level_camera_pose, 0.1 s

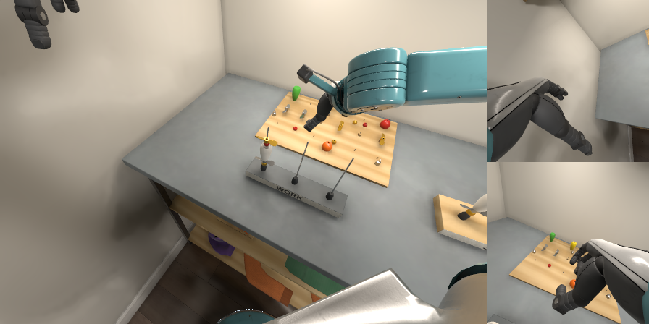R 168 317 400, -29 93 25, 56 -4 82, 33, tips 16 14 109, 16 80 110, 6 44 74. L -224 79 290, -14 99 -1, 27 2 -96, 96, tips 15 12 123, 21 -106 124, 4 -106 125. Base. Head -19 50. Camera 1324, 0 77 64, 100 0 0
R542579350471593525556496582033t500500500i500500500m500500500 L444520322486599499527502404096t500500500i500500500m500500500 B500500500 E500500

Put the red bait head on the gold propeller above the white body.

R554583356475593529569496573033m500500499 E501500
